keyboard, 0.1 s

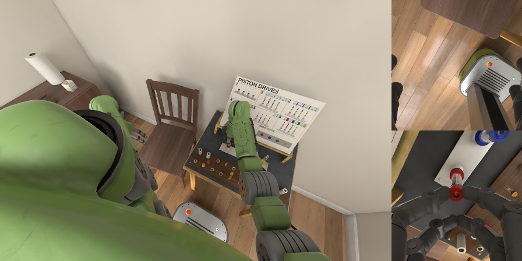R 185 709 404, 0 100 0, 13 0 -99, 9, tips 19 -13 146, 18 13 146, -18 5 145, -18 -5 145. L -338 646 365, 0 100 0, 100 0 4, 126, tips 18 74 147, 18 -74 147, -18 -74 147, -18 74 147. Base. Camera 830, 0 84 55, 100 0 0

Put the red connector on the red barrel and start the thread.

R> d1 w4 e12 x9
